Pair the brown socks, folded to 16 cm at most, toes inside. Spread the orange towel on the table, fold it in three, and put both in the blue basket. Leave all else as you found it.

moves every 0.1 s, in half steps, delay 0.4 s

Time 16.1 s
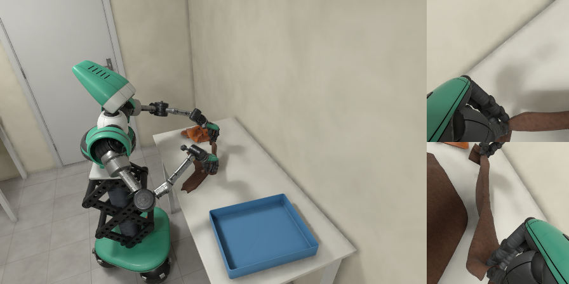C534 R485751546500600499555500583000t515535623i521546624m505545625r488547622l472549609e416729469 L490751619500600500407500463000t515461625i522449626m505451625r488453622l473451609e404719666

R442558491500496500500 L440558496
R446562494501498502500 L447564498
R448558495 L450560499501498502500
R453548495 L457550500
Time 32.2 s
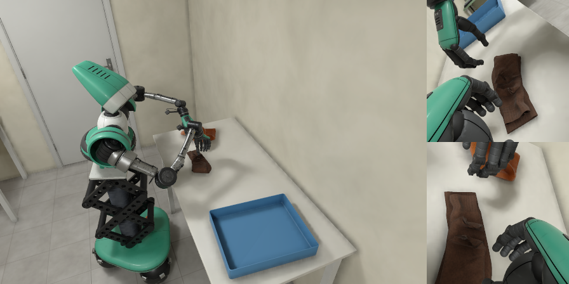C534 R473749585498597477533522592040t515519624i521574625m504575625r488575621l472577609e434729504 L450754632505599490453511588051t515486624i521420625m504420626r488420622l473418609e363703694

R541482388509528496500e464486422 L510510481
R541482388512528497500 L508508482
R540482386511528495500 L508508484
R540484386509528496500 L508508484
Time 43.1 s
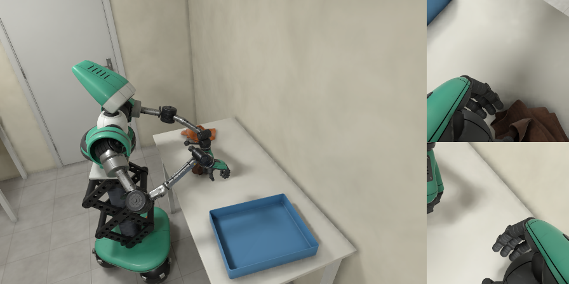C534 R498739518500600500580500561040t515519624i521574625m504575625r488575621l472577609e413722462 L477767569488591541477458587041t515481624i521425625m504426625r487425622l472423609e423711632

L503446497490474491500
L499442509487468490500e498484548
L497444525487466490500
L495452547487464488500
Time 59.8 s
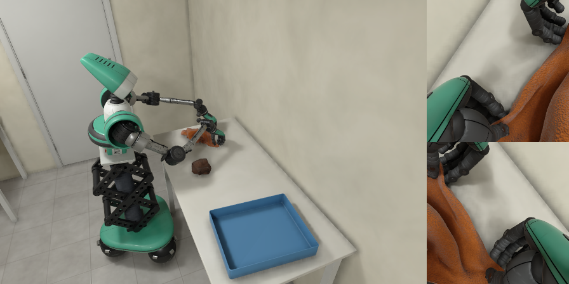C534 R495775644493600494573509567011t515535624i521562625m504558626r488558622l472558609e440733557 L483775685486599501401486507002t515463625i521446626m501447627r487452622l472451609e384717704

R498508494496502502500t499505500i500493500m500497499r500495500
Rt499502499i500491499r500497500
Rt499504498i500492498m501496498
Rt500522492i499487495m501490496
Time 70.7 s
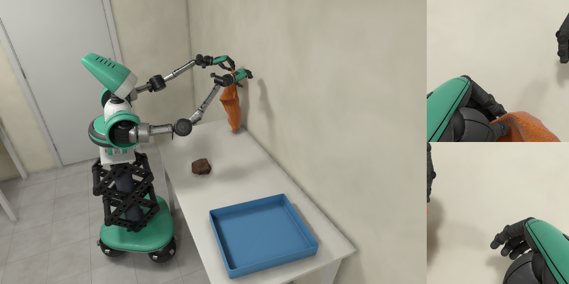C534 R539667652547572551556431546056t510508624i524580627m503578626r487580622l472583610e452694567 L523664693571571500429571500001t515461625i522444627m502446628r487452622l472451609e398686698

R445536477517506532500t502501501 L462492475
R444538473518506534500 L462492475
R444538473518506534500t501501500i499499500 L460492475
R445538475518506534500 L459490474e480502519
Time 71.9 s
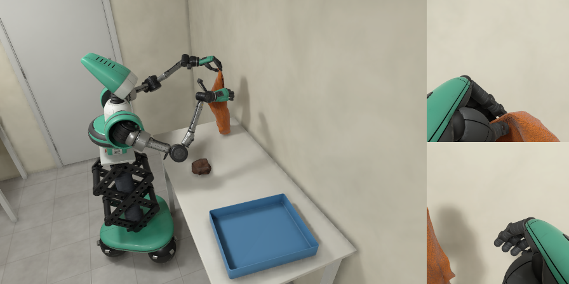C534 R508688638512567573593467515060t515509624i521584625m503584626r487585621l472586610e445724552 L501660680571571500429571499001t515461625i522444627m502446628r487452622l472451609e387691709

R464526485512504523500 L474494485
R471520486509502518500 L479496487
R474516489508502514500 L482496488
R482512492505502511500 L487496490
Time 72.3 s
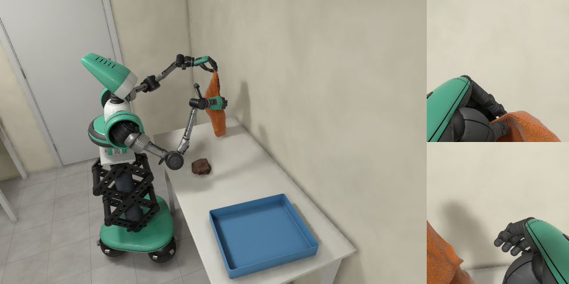C534 R497695634503559580599486507060t515509624i521584625m503584626r487585621l472586610e439734548 L494659675571571500429571499001t515461625i522444627m502446628r487452622l472451609e385692711

R488508496503500507500 L491498495
L495498498
hold
R500500500
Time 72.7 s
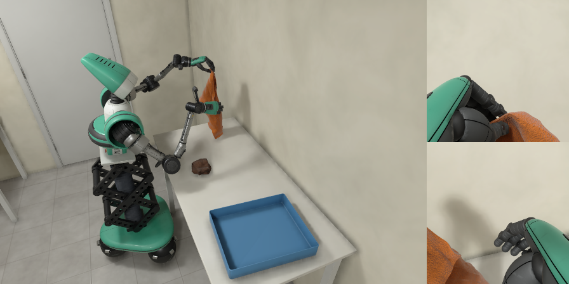C534 R491698632498554584600497504060t515509624i521584625m503584626r487585621l472586610e434740547 L490658672571571500429571499001t515461625i522444627m502446628r487452622l472451609e383692712

hold
hold
hold
hold
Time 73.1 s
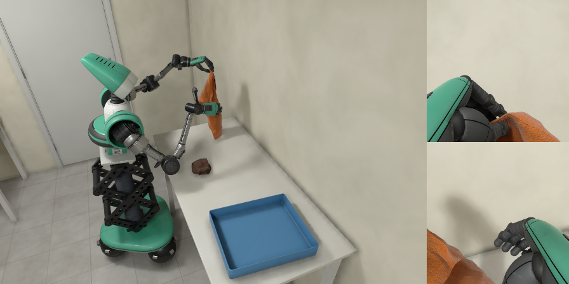C534 R490699631497553585600500504060t515509624i521584625m503584626r487585621l472586610e433741547 L489658672571571500429571499001t515461625i522444627m502446628r487452622l472451609e383692712

hold
hold
hold
hold
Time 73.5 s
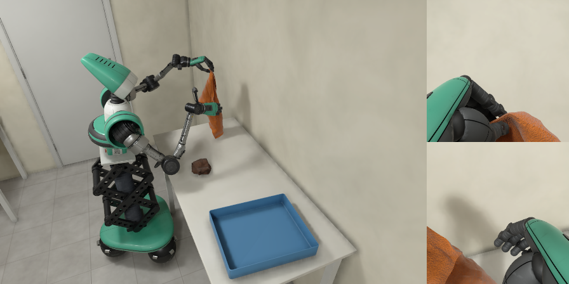C534 R490699631497553585600499504060t515509624i521584625m503584626r487585621l472586610e433741547 L489658672571571500429571499001t515461625i522444627m502446628r487452622l472451609e383692712

hold
hold
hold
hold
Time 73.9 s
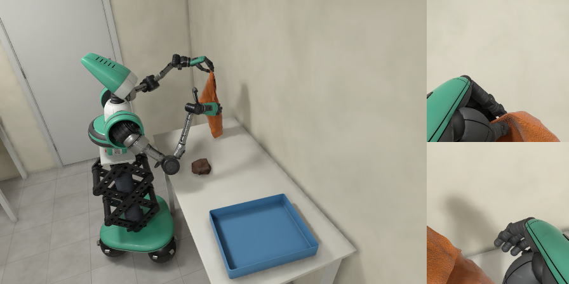C534 R490699631497553585600499504060t515509624i521584625m503584626r487585621l472586610e433741547 L489658672571571500429571499001t515461625i522444627m502446628r487452622l472451609e383692712

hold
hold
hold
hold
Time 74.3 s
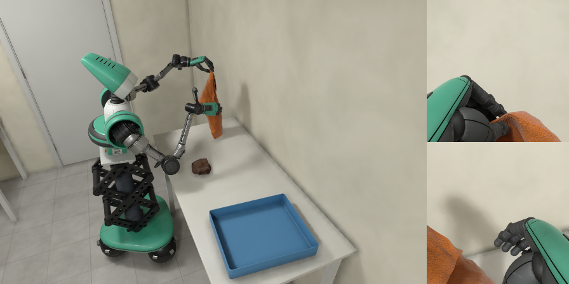C534 R490699631497553585600499504060t515509624i521584625m503584626r487585621l472586610e433741547 L489658672571571500429571499001t515461625i522444627m502446628r487452622l472451609e383692712

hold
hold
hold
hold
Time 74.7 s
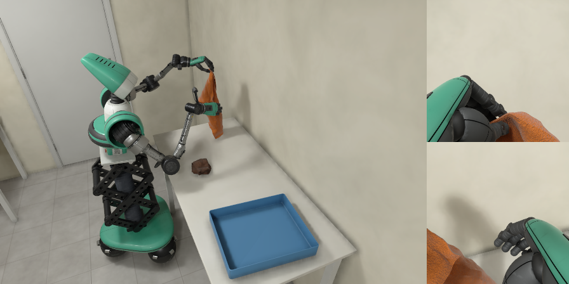C534 R490699631497553585600499504060t515509624i521584625m503584626r487585621l472586610e433741547 L489658672571571500429571499001t515461625i522444627m502446628r487452622l472451609e383692712

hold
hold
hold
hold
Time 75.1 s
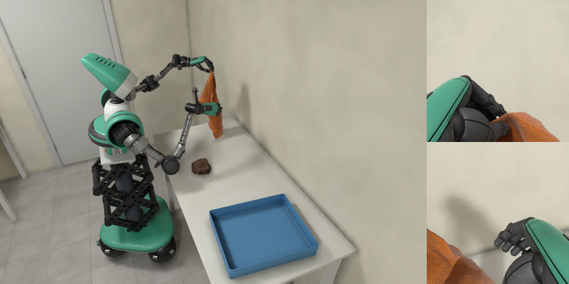C534 R490699631497553585600499504060t515509624i521584625m503584626r487585621l472586610e433741547 L489658672571571500429571499001t515461625i522444627m502446628r487452622l472451609e383692712

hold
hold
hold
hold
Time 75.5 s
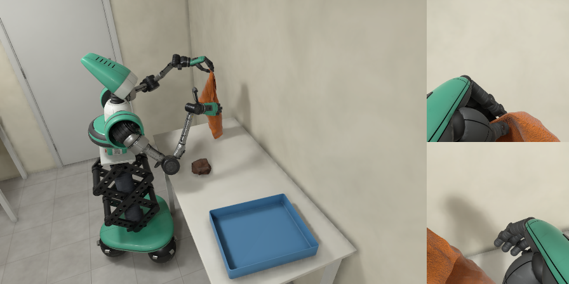C534 R490699631497553585600499504060t515509624i521584625m503584626r487585621l472586610e433741547 L489658672571571500429571499001t515461625i522444627m502446628r487452622l472451609e383692712

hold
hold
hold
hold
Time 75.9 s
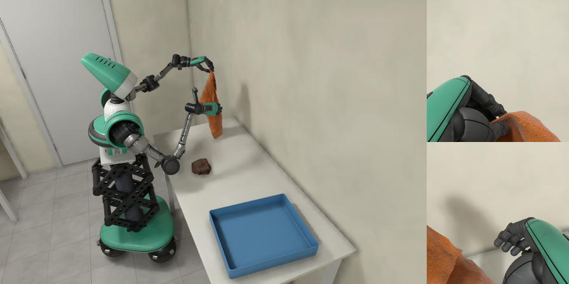C534 R490699631497553585600499504060t515509624i521584625m503584626r487585621l472586610e433741547 L489658672571571500429571499001t515461625i522444627m502446628r487452622l472451609e383692712

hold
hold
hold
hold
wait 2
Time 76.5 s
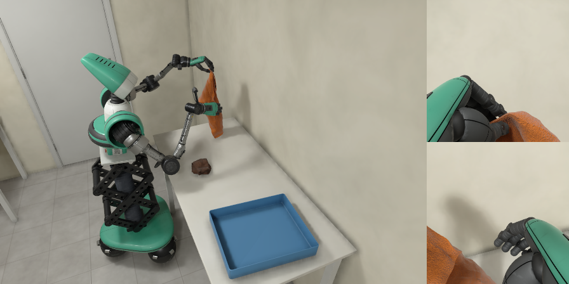C534 R490699631497553585600499504060t515509624i521584625m503584626r487585621l472586610e433741547 L489658672571571500429571499001t515461625i522444627m502446628r487452622l472451609e383692712

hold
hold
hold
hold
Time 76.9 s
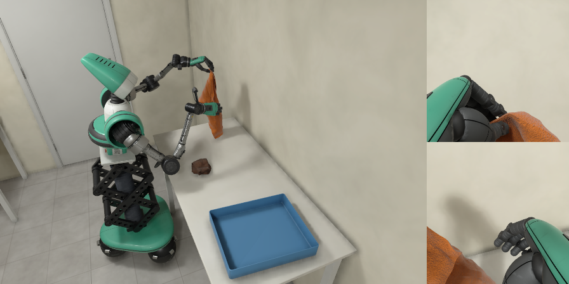C534 R490699631497553585600499504060t515509624i521584625m503584626r487585621l472586610e433741547 L489658672571571500429571499001t515461625i522444627m502446628r487452622l472451609e383692712

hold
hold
R501496502500496500500t500505500i500496500m501495500r500495500l500497500
R502494506500490500500i500495500
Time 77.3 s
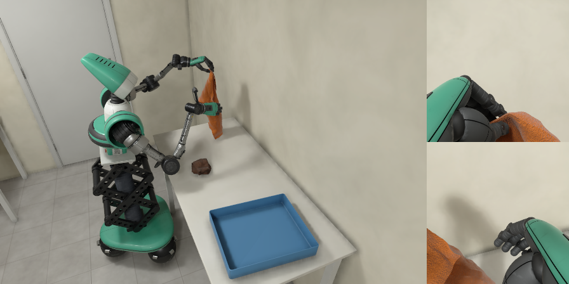C534 R490699631497553585600499504060t515509624i521584625m503584626r487585621l472586610e433741547 L489658672571571500429571499001t515461625i522444627m502446628r487452622l472451609e383692712

R509490511500480500500t500505500i500495500m500495500r500495500l500497499
R511486517501470502500t500501500i500499500m500499500r500497500l500496499
R514484518503464501500t501512499i500494499m500496499
R513484521503464501500t500501500i500498500m500498500l500498500
R513484521502464499500t500508499i500495499m500497499
R513482521500462500500t500497500i500501500m500501500
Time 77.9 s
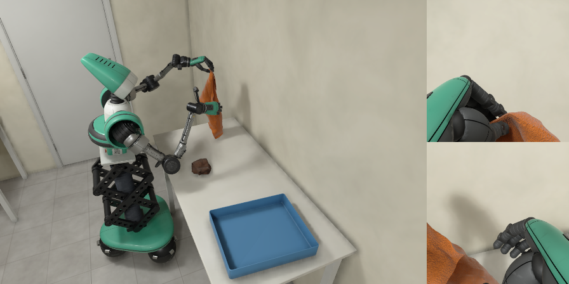C534 R491698633491553584599500511051t515513624i521580625m504580626r487580621l473583610e435739547 L489658672571571500429571499001t515461625i522444627m502446628r487452622l472451609e383692712

R515482520500462500500m500501500
R515482522501462502500t500496501
R514482523503464501500 L500500500
R514482523502464499500
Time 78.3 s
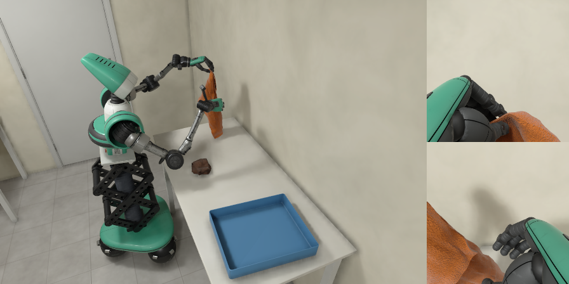C534 R493695637470552580593500536043t515519624i521576625m504577625r487578622l473580609e440733551 L489658672571571500429571499001t515461625i522444627m502446628r487452622l472451609e383692712

R514482523502464499500
R512484525500462500500e524420533
R512484525501464502500e523410530
R513484521500468500500
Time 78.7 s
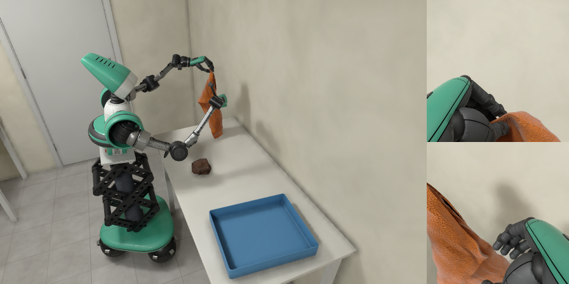C534 R495692641449551569580501560046t515516624i521577625m504578625r487578622l473580609e446723557 L489658672571571500429571499001t515461625i522444627m502446628r487452622l472451609e383692712

R510488515500476500500
R505492511500484500500
hold
hold
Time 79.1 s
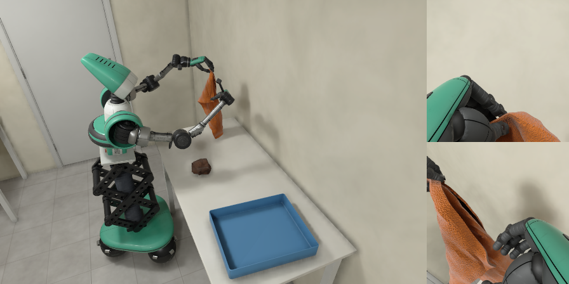C534 R496688645432550553562500579046t515516625i521577625m504578625r487578622l473580609e451708564 L489658672571571500429571499001t515461625i522444627m502446628r487452622l472451609e383692712

hold
R502500499500500500500
hold
hold
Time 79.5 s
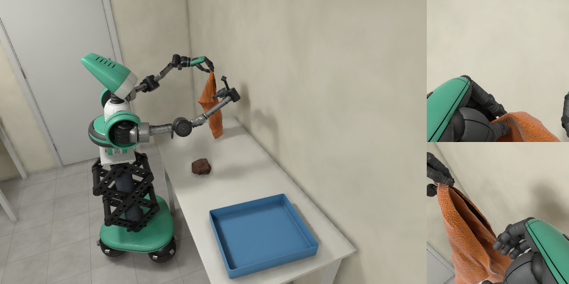C534 R497687647425550544551500586046t515516625i521577625m504578625r487578622l473580609e451695570 L489658672571571500429571499001t515461625i522444627m502446628r487452622l472451609e383692712

hold
hold
hold
hold
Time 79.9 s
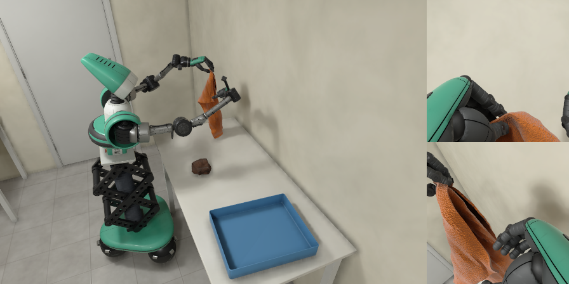C534 R497687647425550544551500586046t515516625i521577625m504578625r487578622l473580609e452694570 L489658672571571500429571499001t515461625i522444627m502446628r487452622l472451609e383692712

hold
R501504508
R500508517
R501514530
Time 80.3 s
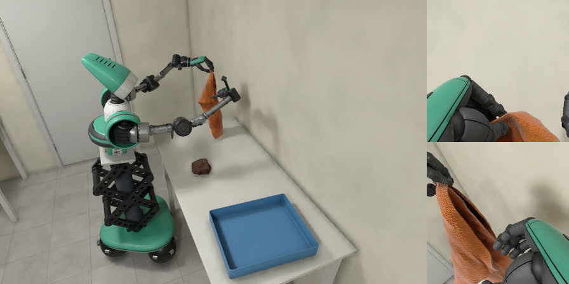C534 R497687647425550544551500586046t515516625i521577625m504578625r487578622l473580609e451694570 L489658672571571500429571499001t515461625i522444627m502446628r487452622l472451609e383692712

R499520535
R489522532
R476524527
R469526519
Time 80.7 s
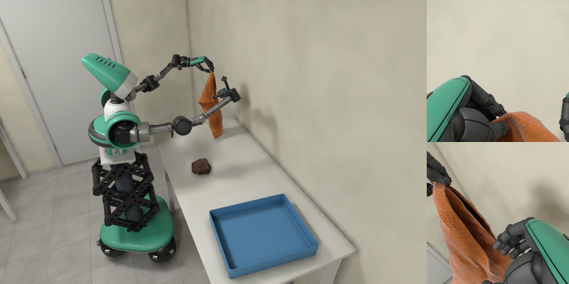C534 R498688649425550544551500586046t515516625i521577625m504578625r487578622l473580609e451693571 L489658672571571500429571499001t515461625i522444627m502446628r487452622l472451609e383692712

R463524515
R468520511
R476514510
R487506505
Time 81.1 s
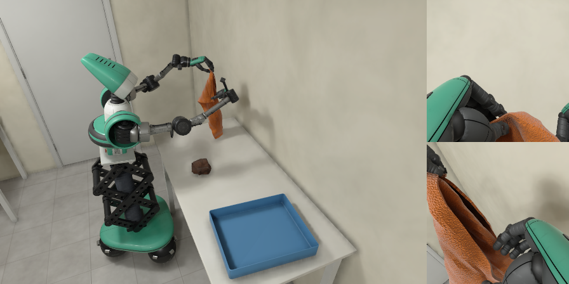C534 R495693656425550544551500586046t515516625i521577625m504578625r487578622l473580609e450696574 L489658672571571500429571499001t515461625i522444627m502446628r487452622l472451609e383692712

hold
hold
hold
hold
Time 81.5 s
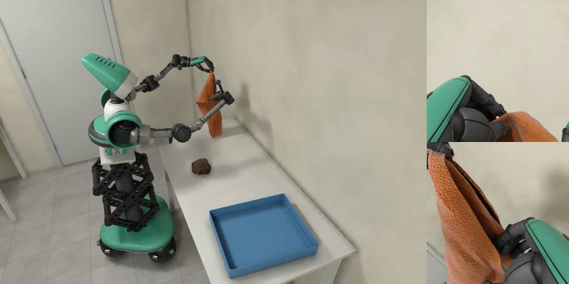C534 R489697658426550544551500586046t515516625i521577625m504578625r487578622l473580609e449706573 L489658672571571500429571499001t515461625i522444627m502446628r487452622l472451609e383692712

hold
hold
hold
hold
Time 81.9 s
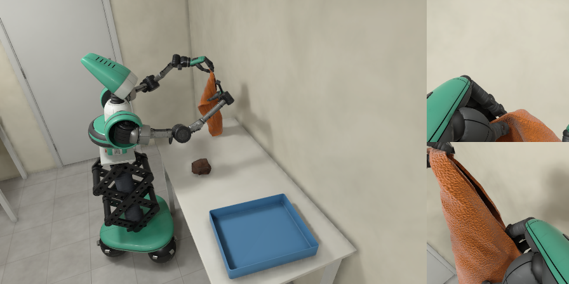C534 R489697658426550544551500586046t515516625i521577625m504578625r487578622l473580609e449707573 L489658672571571500429571499001t515461625i522444627m502446628r487452622l472451609e383692712

hold
hold
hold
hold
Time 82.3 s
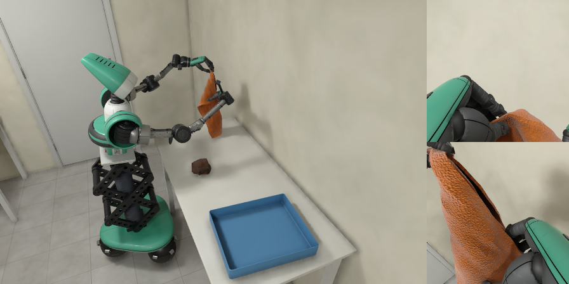C534 R489697658426550544551500586046t515516625i521577625m504578625r487578622l473580609e449707573 L489658672571571500429571499001t515461625i522444627m502446628r487452622l472451609e383692712

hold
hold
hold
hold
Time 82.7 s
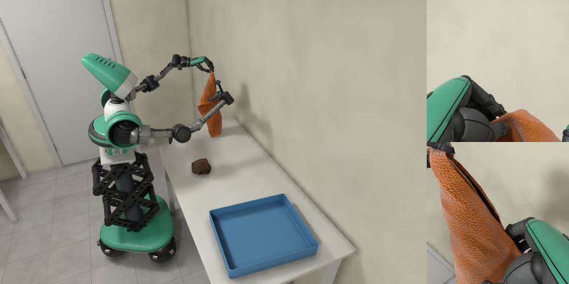C534 R489697658426550544551500586046t515516625i521577625m504578625r487578622l473580609e449707573 L489658672571571500429571499001t515461625i522444627m502446628r487452622l472451609e383692712

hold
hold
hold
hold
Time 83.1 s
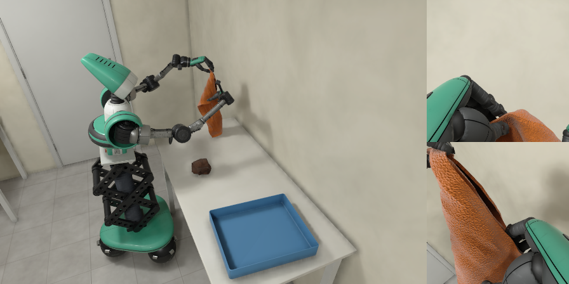C534 R489697658426550544551500586046t515516625i521577625m504578625r487578622l473580609e449707573 L489658672571571500429571499001t515461625i522444627m502446628r487452622l472451609e383692712

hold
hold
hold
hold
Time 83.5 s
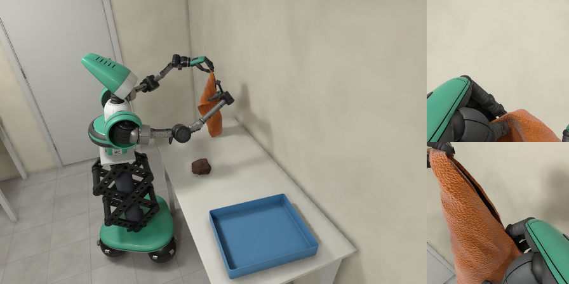C534 R489697658426550544551500586046t515516625i521577625m504578625r487578622l473580609e449707573 L489658672571571500429571499001t515461625i522444627m502446628r487452622l472451609e383692712

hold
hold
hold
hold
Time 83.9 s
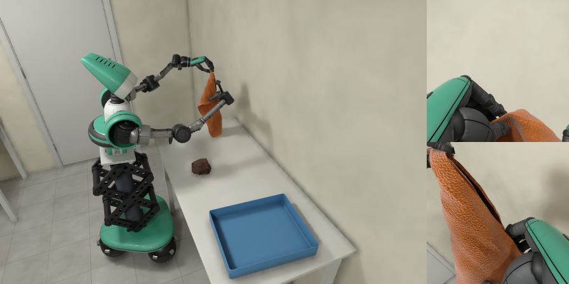C534 R489697658426550544551500586046t515516625i521577625m504578625r487578622l473580609e449707573 L489658672571571500429571499001t515461625i522444627m502446628r487452622l472451609e383692712

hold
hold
Rt500505500i500497500m500496500r500496500l500495500
Rt500506500i500496500m500495500r500495500l500494500
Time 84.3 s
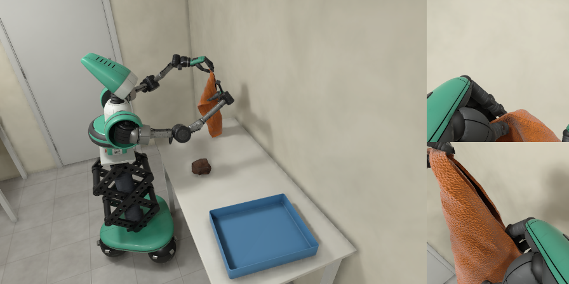C534 R489697658426550544551500586046t515516625i521577625m504578625r487578622l473580609e449707573 L489658672571571500429571499001t515461625i522444627m502446628r487452622l472451609e383692712

Rt500506500m500495500r500495500l500494500
Rt500505499i500496500m500495500r500495500l500495500
Rt500505499i500496500m500495500r500495500l500495500
Rt500504500m500495500r500495500l500495500
Ri500496500m500495500r500495500l500495500
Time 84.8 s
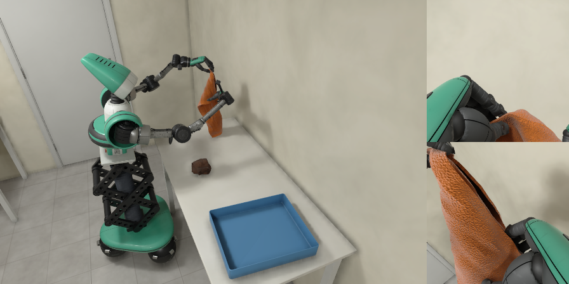C534 R489697658426550544551500586040t515520625i521575625m504575625r487575622l473576609e449707573 L489658672571571500429571499001t515461625i522444627m502446628r487452622l472451609e383692712

Rt500503500m500495500r500495500l500495500
Rt500504500i500496500m500495500r500495500l500495500
Rt500504500i500497500m500495500r500495500l500495500
Rt500504500i500496500m500495500r500495500l500495500
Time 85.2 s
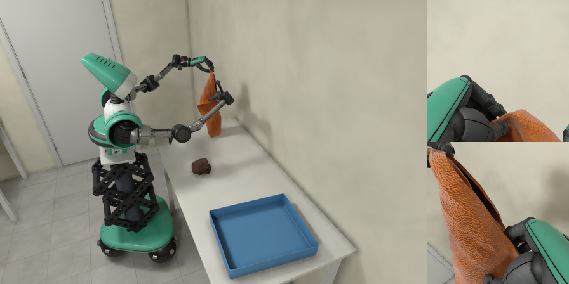C534 R489697658426550544551500586029t515525624i521570625m504568625r487569622l472569609e449707573 L489658672571571500429571499001t515461625i522444627m502446628r487452622l472451609e383692712

Rt499504500i500496500m500495500r500495500l500495500
Rt499504500m500495500r500495500l500495500
Rt500504500i500496500m500495500r500495500l500495500
Rt500504500i500496500m500495500r500495500l500495500
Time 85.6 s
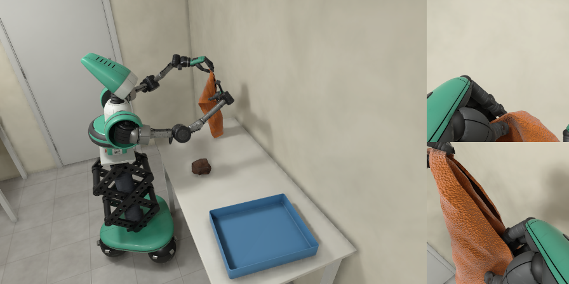C534 R489697658426550544551500586020t516529624i521566625m504562625r487563622l472563609e449707573 L489658672571571500429571499001t515461625i522444627m502446628r487452622l472451609e383692712

Rt500505500i500496500m500495500r500495500l500495500
Rt500505500i500496500m500495500r500495500l501495500
Rt500505500i500496500m500495500r500495500l501495500
Rt500506499i500496500m500494499r500495500
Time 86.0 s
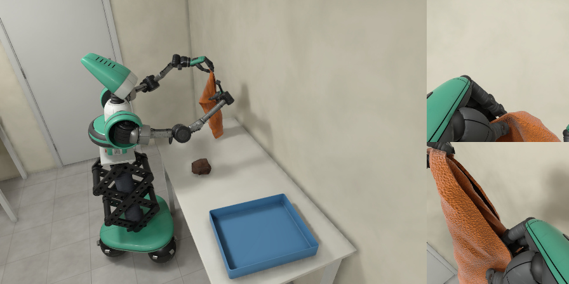C534 R489697658426550544551500586010t515534624i521561625m504556625r487557622l472557609e449707573 L489658672571571500429571499001t515461625i522444627m502446628r487452622l472451609e383692712

Rt500508500i500495500
Rt501504499i500494500m500497499
Ri500493499m500497498
Ri500492498
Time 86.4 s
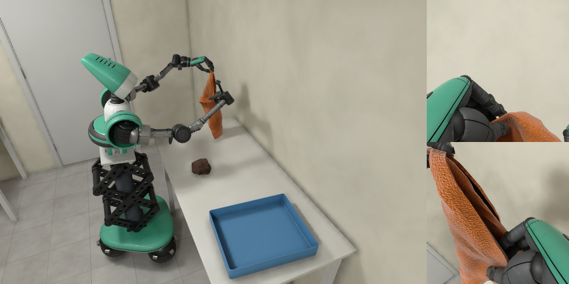C534 R489697658426550544551500586003t515537625i521557625m504552626r487551622l472551609e449707573 L489658672571571500429571499001t515461625i522444627m502446628r487452622l472451609e383692712

Rt502518494i499492497m501493497
Rt504535485i498485493m501489494
Rt507549473i497477488m502484492
Rt508549471i498476487m502483491
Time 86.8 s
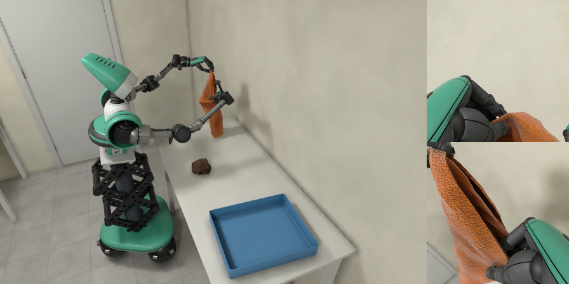C534 R489697658426550544551500586002t514536626i521553626m504551627r487547622l473549609e449707573 L489658672571571500429571499001t515461625i522444627m502446628r487452622l472451609e383692712

Ri499474486
hold
Rt505545471
Rm502485491
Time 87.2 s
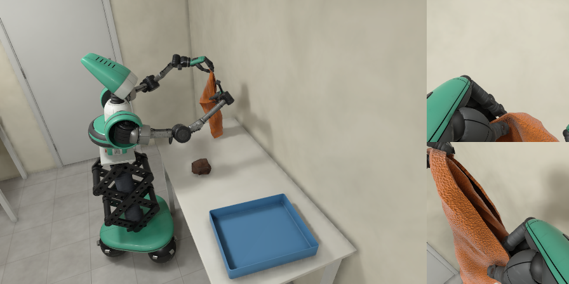C534 R489697658426550544551500586000t515540625i519553626m502551627r487547622l473549609e449707573 L489658672571571500429571499001t515461625i522444627m502446628r487452622l472451609e383692712

hold
hold
hold
hold
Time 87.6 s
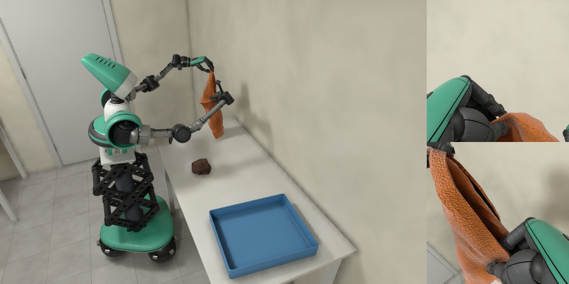C534 R489697658426550544551500586000t517542625i522554626m503549627r487547622l473549609e449707573 L489658672571571500429571499001t515461625i522444627m502446628r487452622l472451609e383692712

hold
hold
hold
hold
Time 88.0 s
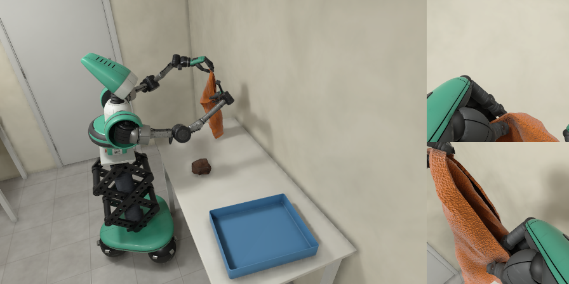C534 R489697658426550544551500586000t517542625i522554626m503549627r487547622l473549609e449707573 L489658672571571500429571499001t515461625i522444627m502446628r487452622l472451609e383692712

hold
hold
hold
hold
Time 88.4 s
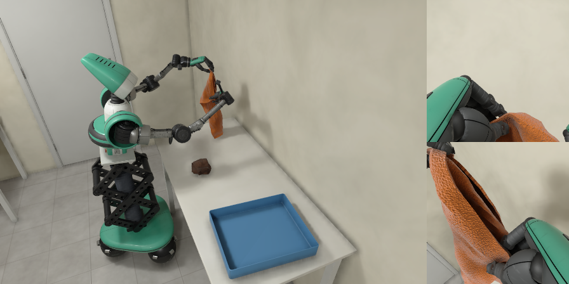C534 R489697658426550544551500586000t517542625i522554626m503549627r487547622l473549609e449707573 L489658672571571500429571499001t515461625i522444627m502446628r487452622l472451609e383692712

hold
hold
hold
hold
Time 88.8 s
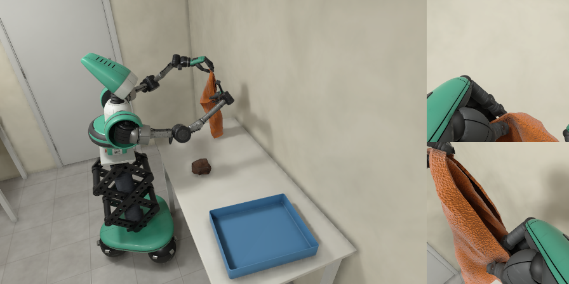C534 R489697658426550544551500586000t517542625i522554626m503549627r487547622l473549609e449707573 L489658672571571500429571499001t515461625i522444627m502446628r487452622l472451609e383692712

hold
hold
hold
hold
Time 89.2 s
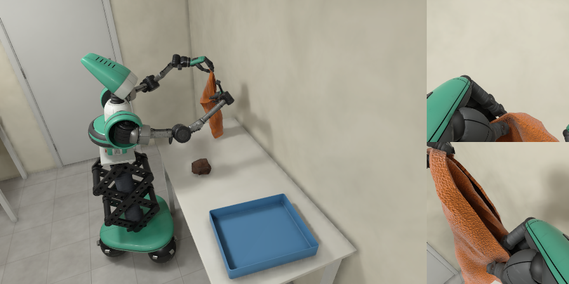C534 R489697658426550544551500586000t517542625i522554626m503549627r487547622l473549609e449707573 L489658672571571500429571499001t515461625i522444627m502446628r487452622l472451609e383692712

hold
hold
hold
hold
